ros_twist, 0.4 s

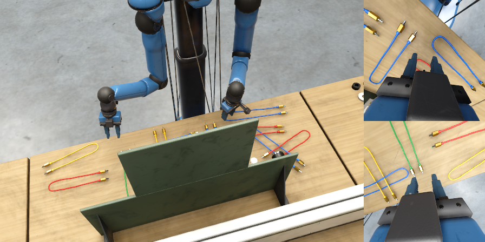R 296 -492 161, 30 -11 -95, -19 -98 6, 38. L 296 81 94, -9 -9 -99, -43 90 -4, 38. Base. Camera 1215 -311 1473, -56 10 -82, 25 97 -6

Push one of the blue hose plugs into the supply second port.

right_twist: {linear: {x: 0.000, y: 0.000, z: 0.000}, angular: {x: 0.00, y: 0.00, z: 0.00}}
right_gripper: {position: 0.038}
left_twist: {linear: {x: -0.002, y: -0.139, z: -0.070}, angular: {x: -0.17, y: 0.13, z: -0.98}}
left_gripper: {position: 0.038}
cmd_vel: {linear: {x: 0.000, y: 0.000}, angular: {z: 0.000}}
